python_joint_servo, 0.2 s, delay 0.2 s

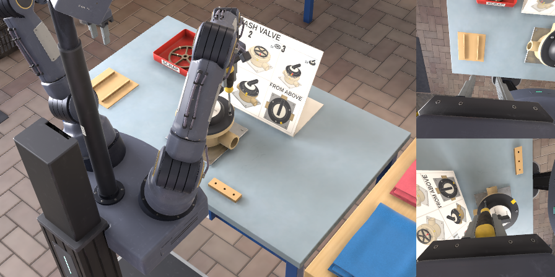R joints -32 35 -6 91 -16 65 133, 458 -41 254, 0 0 -100, -99 14 0, 29. L joints 3 -4 -15 109 -21 70 -12, 325 376 307, 0 0 -100, 0 -100 0, 46. Torso joints 567. Base. Camera -645 -980 1540, 50 47 -73, 65 -76 -5
right.servo_j([-0.553, 0.614, -0.109, 1.584, -0.278, 1.126, 2.317])
right.gripper.move(0.029)
left.servo_j([0.052, -0.073, -0.261, 1.894, -0.375, 1.224, -0.203])
left.gripper.move(0.046)
torso.move(0.567)
base.move(0.000, 0.000, 0.000)

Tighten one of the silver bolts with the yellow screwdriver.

right.servo_j([-0.510, 0.603, -0.039, 1.578, -0.318, 1.150, 2.025])
right.gripper.move(0.000)
left.servo_j([0.052, -0.075, -0.261, 1.895, -0.375, 1.225, -0.203])
base.move(0.000, 0.000, 0.001)
